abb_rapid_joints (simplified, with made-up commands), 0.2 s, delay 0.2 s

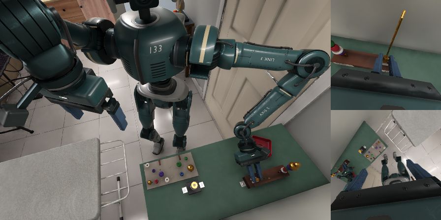R joints 136 5 -104 71 -44 97 -116, 415 24 1321, 0 0 -100, 0 -100 0, 110. L joints 72 95 -129 121 -19 -56 -58, 327 518 903, 67 46 -58, 52 -85 -8, 17. Torso joints 486. Base. Camera 538 243 1609, -52 -22 -82, -29 96 -8
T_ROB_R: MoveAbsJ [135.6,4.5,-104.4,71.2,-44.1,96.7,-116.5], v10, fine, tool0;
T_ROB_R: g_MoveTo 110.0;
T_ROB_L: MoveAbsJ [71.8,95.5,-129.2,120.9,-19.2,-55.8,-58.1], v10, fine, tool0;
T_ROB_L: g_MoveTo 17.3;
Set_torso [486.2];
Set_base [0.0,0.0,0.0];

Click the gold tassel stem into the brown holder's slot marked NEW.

T_ROB_R: MoveAbsJ [135.6,4.6,-104.3,71.3,-44.1,96.7,-116.5], v10, fine, tool0;
T_ROB_L: MoveAbsJ [70.5,93.7,-131.4,119.6,-26.1,-58.0,-50.0], v50, fine, tool0;
T_ROB_L: g_MoveTo 0.0;
